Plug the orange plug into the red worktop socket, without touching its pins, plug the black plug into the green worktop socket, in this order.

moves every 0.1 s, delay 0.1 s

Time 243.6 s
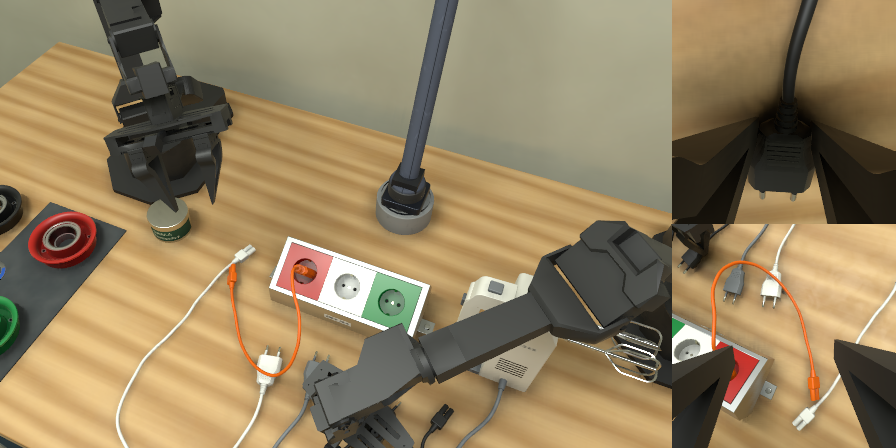C551 R453637373522586453403524498049 L509694322523593527428498569025

L499444515491494508500
L500438525487491510500
L500441533484489512500
L500448537483488513500
L500454539482487514500
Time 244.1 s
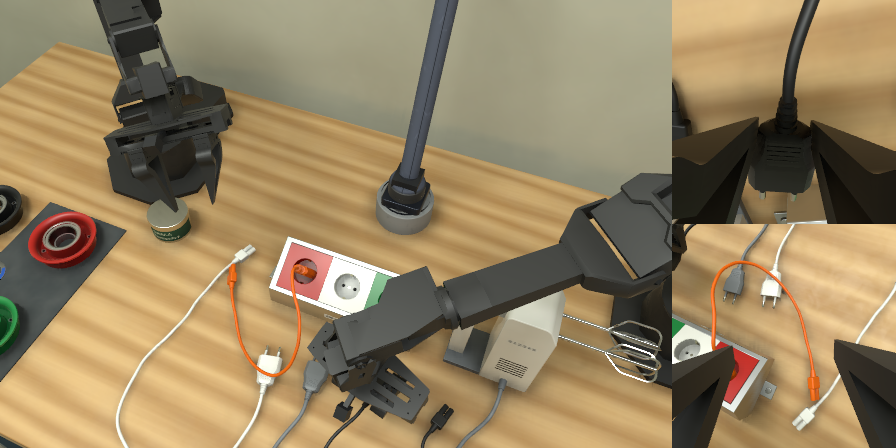C551 R453637373522586453403524498049 L510679330513598515419502558025

L501460538482487514500
L501466537482487513500
L502472536484489512500
L503478533486491511500
L504485526490494509500
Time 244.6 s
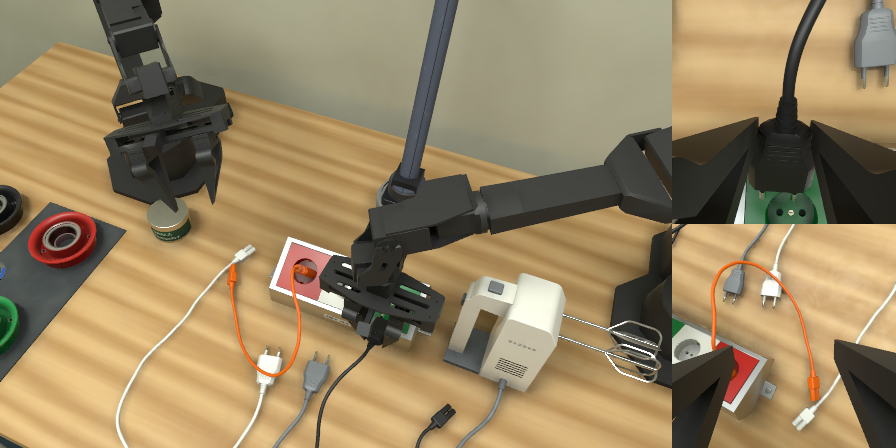C551 R453637373522586453403524498049 L512672345501600493409503542025

L504490519493496508500
L503490510
hold
L499486501
hold
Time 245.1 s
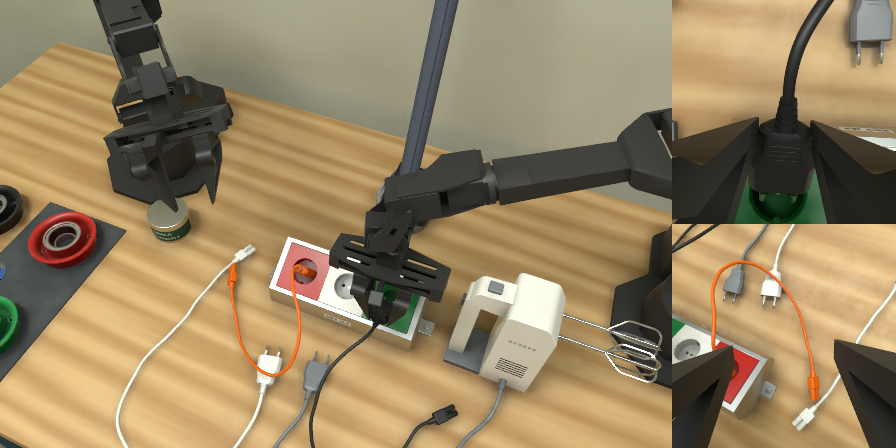C551 R453637373522586453403524498049 L513673350498599488408503539025

L498486501
L500490505500499504500
L501494508500498504500
L502497511
L503497512
L503493511
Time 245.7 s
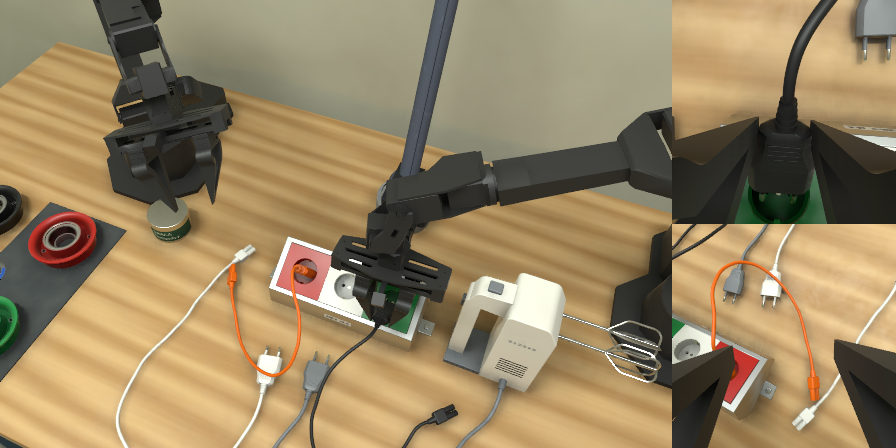C551 R453637373522586453403524498049 L514676352498599488407503537025

L502487509
L499476510500500505500
L497468512500500506500
L497466514
L498466516
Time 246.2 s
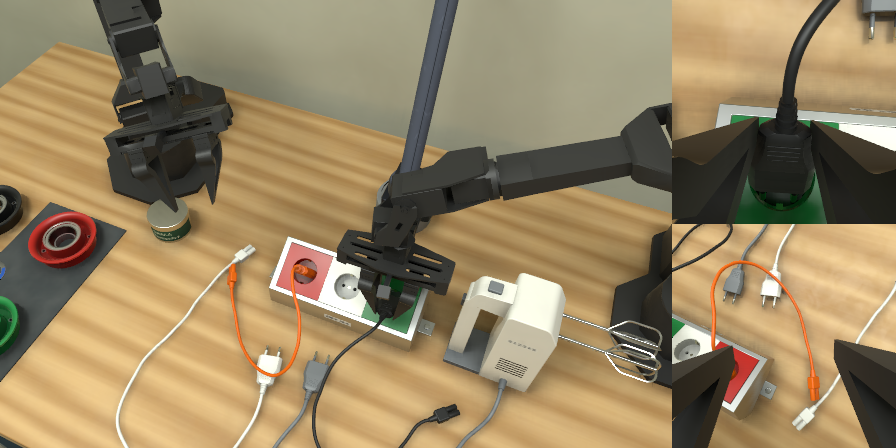C551 R453637373522586453403524498049 L516675355498599487407502536025

L502470518500501504500
L504476517501501503500
L499483507
L492489495
L489492488
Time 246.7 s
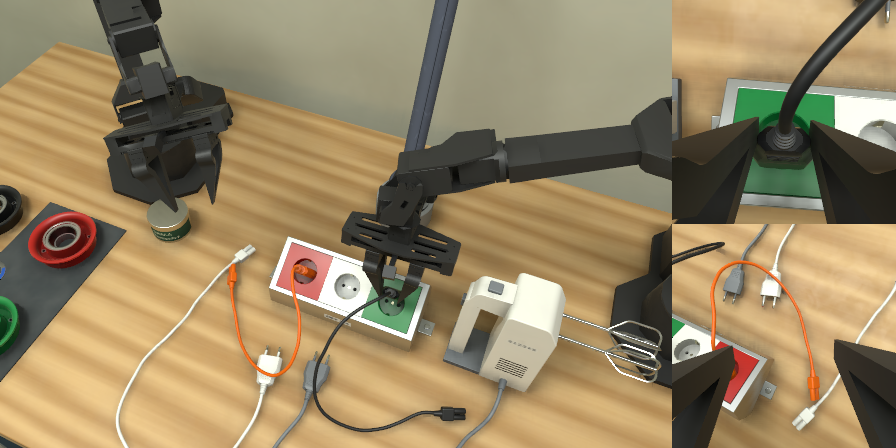C551 R453637373522586453403524498049 L517671358498599487407503537024

L489495486
L493500492500499503500
L498502500499500502500
L500501504499500501500
hold
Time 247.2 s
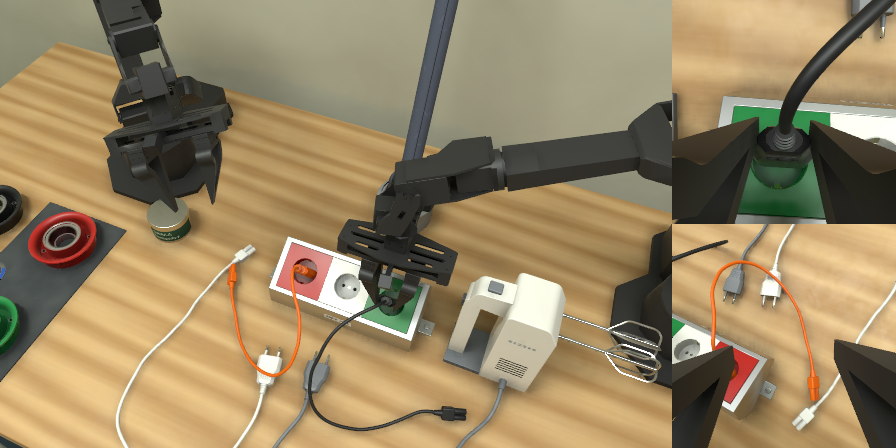C551 R453637373522586453403524498049 L516672355496599488407501537024

hold
hold
hold
hold
L497494502499501501500
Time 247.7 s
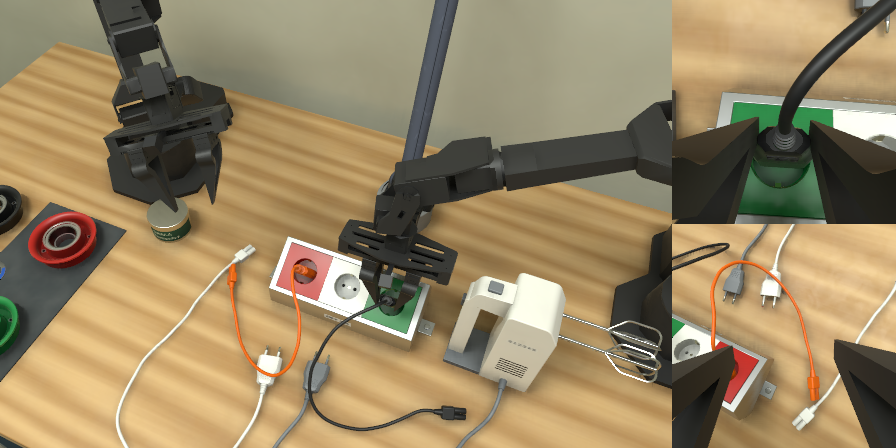C551 R453637373522586453403524498049 L516673356497599487407502537024

L495494503499502501500
L497497504499501500500
L498499504
L500501504500500501500
L500501504
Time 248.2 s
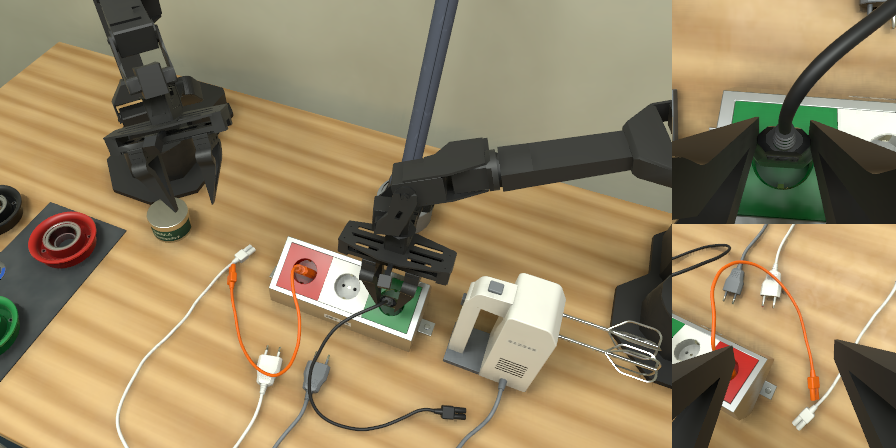C551 R453637373522586453403524498049 L516674357499599486407504538024

hold
hold
hold
hold
hold
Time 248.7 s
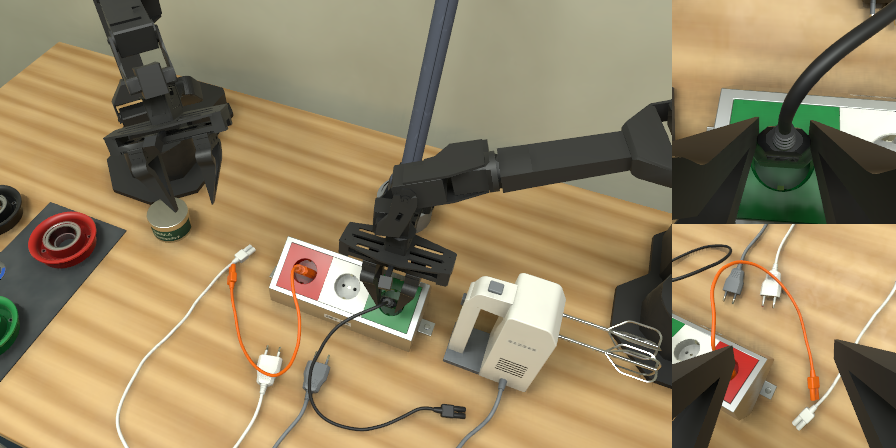C551 R453637373522586453403524498049 L517676357499599486407504537024

hold
L501500511500502500500
L504504519501503498500
L508512527501504496500
L511519535502505494500
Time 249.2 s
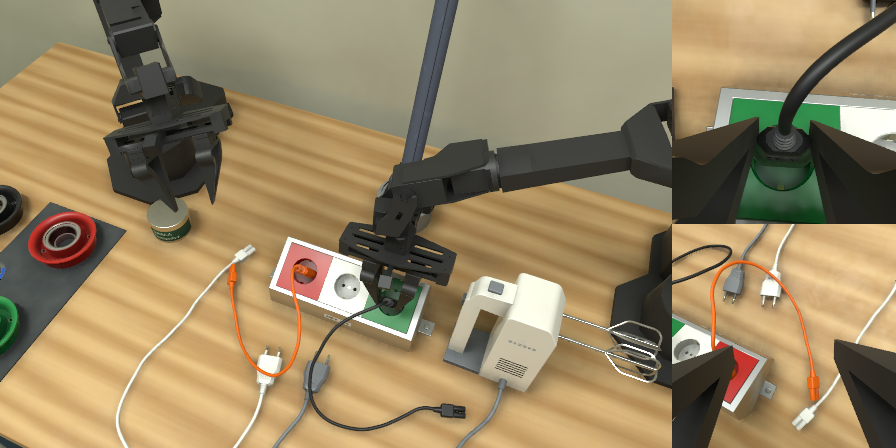C551 R453637373522586453403524498049 L517676357499599486407505538024

L514523540503506493500
L515524542504506493500
L516522543504506493500
L514519540504506494500
L509509528503504497500
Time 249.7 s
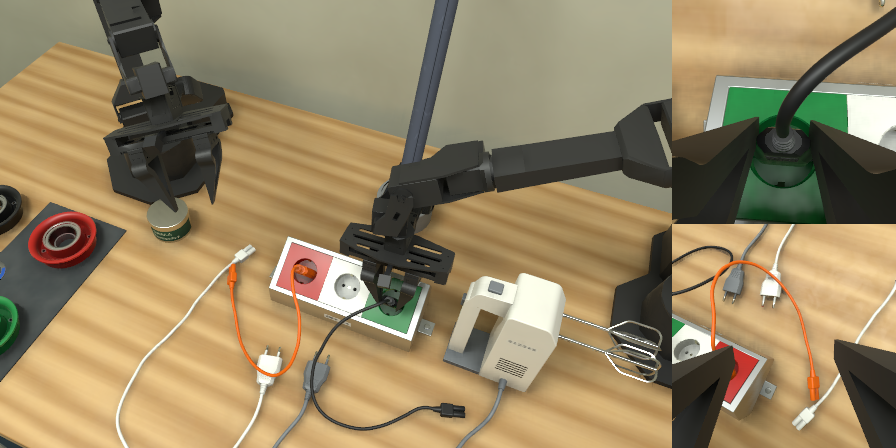C551 R453637373522586453403524498049 L518679359501599485408507538024

L503499513502501501500
L497488498501499504500
L493480486500497506500
L495482489
L497485495500499504500
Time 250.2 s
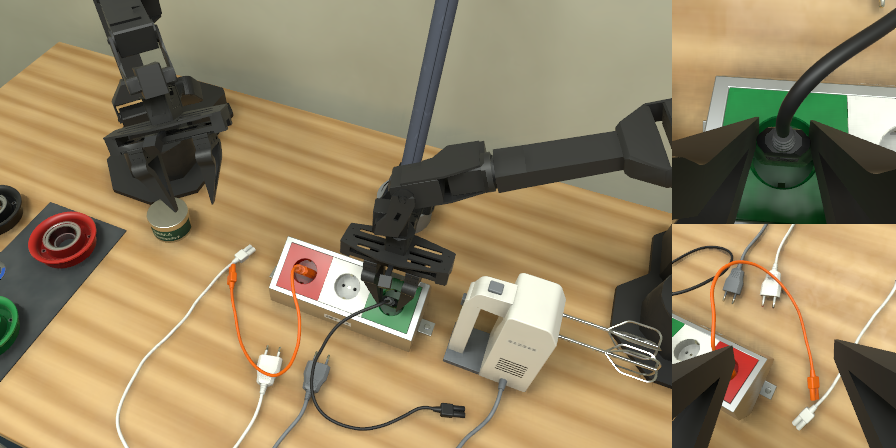C551 R453637373522586453403524498049 L518679359500599485408506538024

L498486497
hold
hold
L497491500500500503500
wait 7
L497491500500500503514
hold
hold
L497491500
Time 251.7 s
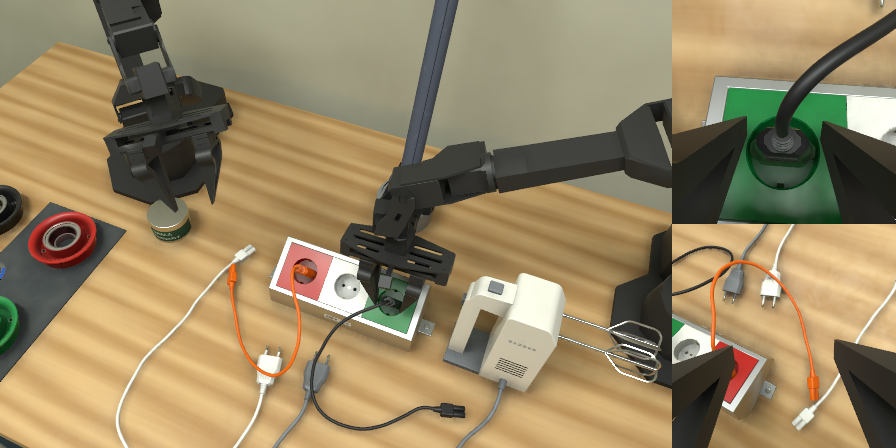C551 R453637373522586453403524498049 L517679359500599486408505538038

L497488500
L495479502500500504500
L494468503501501504500
L493456504
L493448504501504507504
L497444497499510512500
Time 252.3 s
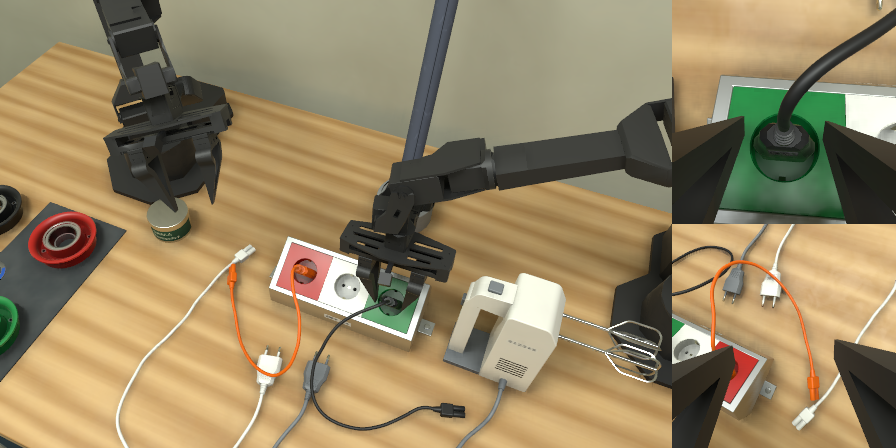C551 R453637373522586453403524498049 L518676359501599486408507538038

L500442490498518518507
L505440481498525523500
L509441472498528526500
L512447463498527527500
L513455460499524526505
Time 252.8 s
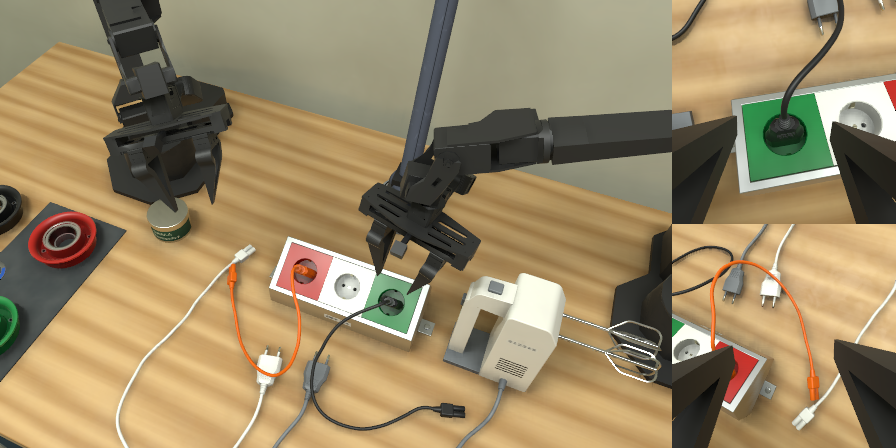C551 R453637373522586453403524498049 L518658355479597487421491561045

L513466465499519522500
L510474472499514517500
L507481484
hold
hold
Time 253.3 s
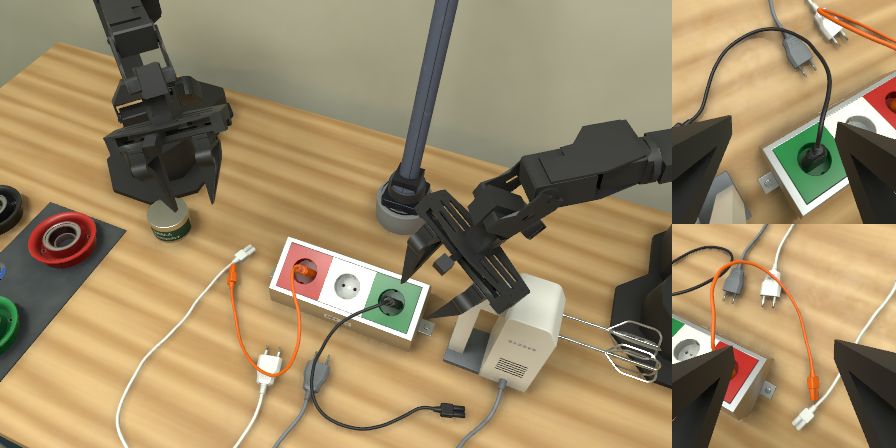C551 R453637373522586453403524498049 L523648342454589495445476580050

L500489500500501504500
L500489499
hold
hold
hold
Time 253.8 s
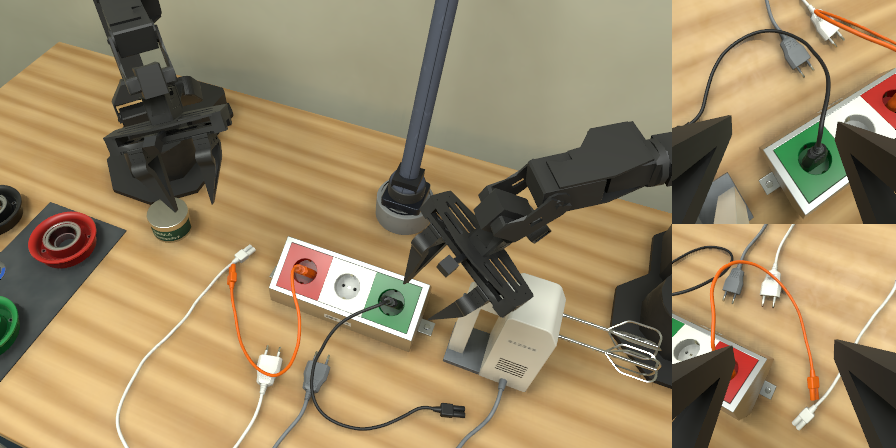C551 R453637373522586453403524498049 L523648342453588496446475580050

hold
hold
hold
hold
hold
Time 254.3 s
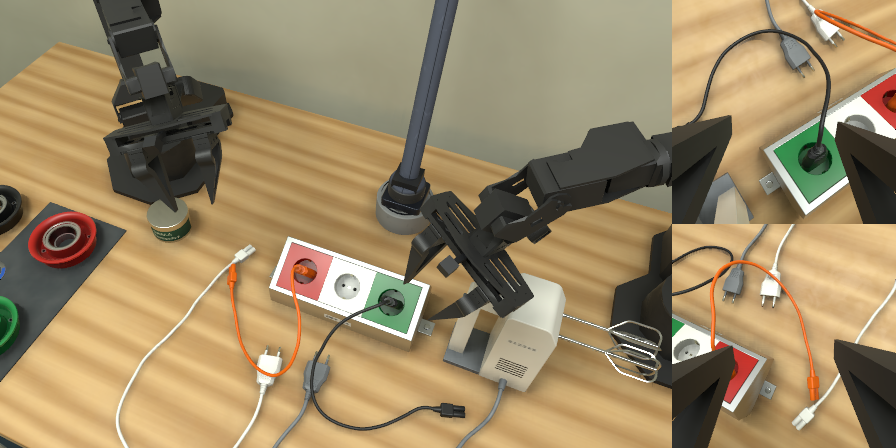C551 R453637373522586453403524498049 L523648342453588496446475580050

hold
hold
hold
hold
hold
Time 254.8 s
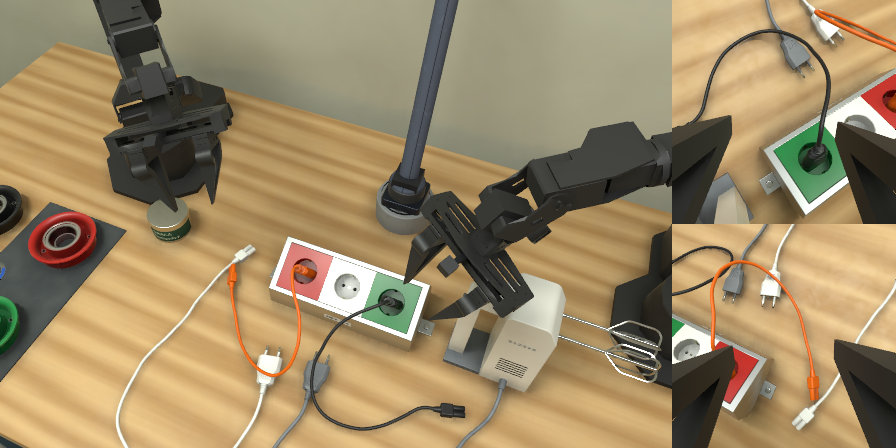C551 R453637373522586453403524498049 L523648342453588496446475580050

done
